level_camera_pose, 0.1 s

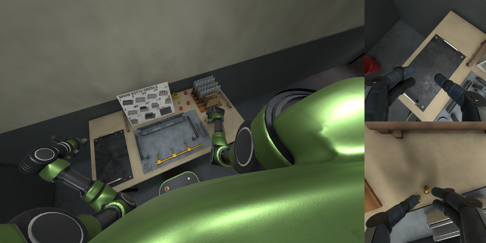R 241 943 535, 0 100 0, 13 0 -99, 21, tips 0 -19 145, 12 19 146, -12 19 146. L -555 647 186, -40 90 18, 53 7 85, 30, tips 0 24 146, 12 -23 147, -12 -23 147. Base. Camera 1003, 0 88 48, 100 0 0
R560736384500600500513500401021t500500500i500500500m500500500 L361662296460590518553507585030t500500500i500500500m500500500 B500500500

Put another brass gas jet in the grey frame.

R560743384499600500514500401014t500504500i500496500m500496500 Li500500499m500500499
